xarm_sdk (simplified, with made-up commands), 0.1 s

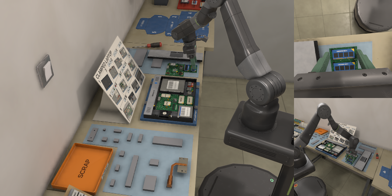R 486 -302 837, -23 -7 -97, -32 95 1, 69. Base. Camera -28 1139 1744, 40 -69 -60, -87 -48 -2
arm.set_servo_cartesian([485.6, -302.0, 836.9, 179.7, -14.3, -161.0])
arm.set_gripper_position(536)
base.move(0.0, 0.0, 0.0)

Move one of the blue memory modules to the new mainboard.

arm.set_servo_cartesian([486.2, -302.6, 833.4, 179.9, -14.2, -161.1])
base.move(-0.1, 0.2, 0.0)
